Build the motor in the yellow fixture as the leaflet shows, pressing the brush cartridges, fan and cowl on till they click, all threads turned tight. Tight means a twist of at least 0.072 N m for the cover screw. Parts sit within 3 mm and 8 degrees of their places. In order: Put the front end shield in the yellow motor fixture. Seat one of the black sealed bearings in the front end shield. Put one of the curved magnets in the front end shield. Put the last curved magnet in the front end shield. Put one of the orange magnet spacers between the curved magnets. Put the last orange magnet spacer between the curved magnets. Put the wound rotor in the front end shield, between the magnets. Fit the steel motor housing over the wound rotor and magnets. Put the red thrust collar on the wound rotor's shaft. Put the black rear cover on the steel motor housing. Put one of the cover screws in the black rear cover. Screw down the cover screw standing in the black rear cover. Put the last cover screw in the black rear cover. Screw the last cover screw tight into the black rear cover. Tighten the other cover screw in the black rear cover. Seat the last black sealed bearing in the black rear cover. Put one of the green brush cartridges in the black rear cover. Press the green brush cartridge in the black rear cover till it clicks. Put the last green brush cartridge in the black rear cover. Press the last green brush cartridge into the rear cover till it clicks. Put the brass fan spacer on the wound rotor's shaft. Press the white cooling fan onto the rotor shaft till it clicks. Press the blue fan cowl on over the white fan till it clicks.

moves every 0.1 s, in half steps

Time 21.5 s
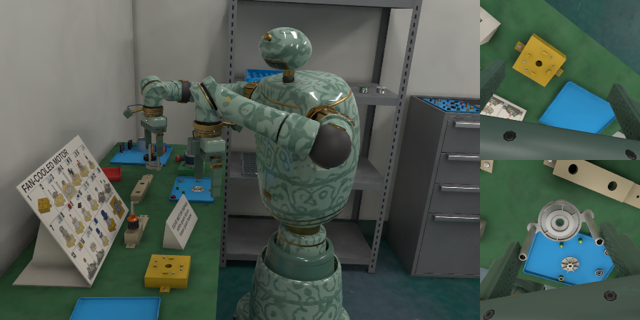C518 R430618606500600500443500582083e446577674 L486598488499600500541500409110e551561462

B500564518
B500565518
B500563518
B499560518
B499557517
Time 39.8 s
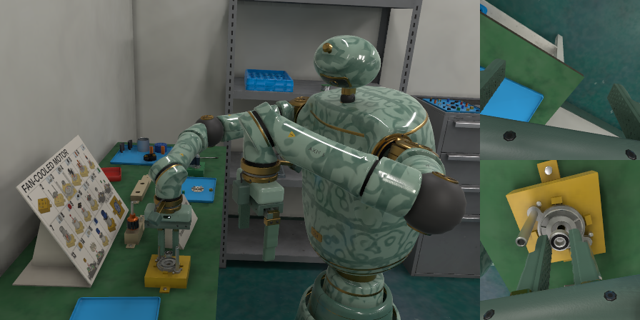C518 R460646492500600500400500499021e479583561 L512598429499600500536500407110e575561399

hold
R500500502
R500506502
R500510502
R500512502
R500510502e502514500
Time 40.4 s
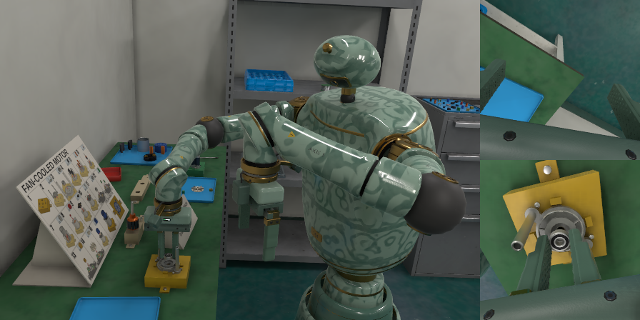C518 R460648492500600500400500499021e480584561 L512598429499600500536500407110e575561399

R500510502
R498510502
R498510500
R500510500
R502510502
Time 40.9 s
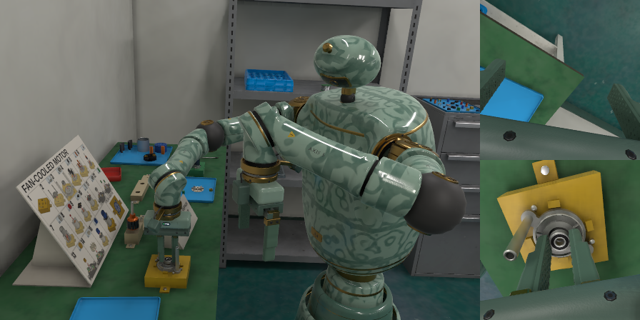C518 R460651492500600500400500499021e480587561 L512598429499600500536500407110e575561399

R502508502
R500506500
R500506500
hold
R500500500
hold
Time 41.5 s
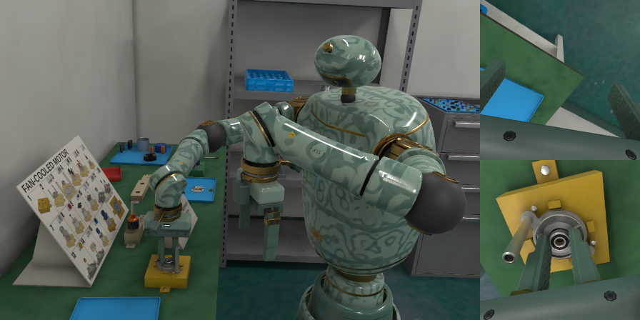C518 R460652492500600500400500499021e480587561 L512598429499600500536500407110e575561399

hold
hold
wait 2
R500500500500500500510
R500500500500500500508
hold
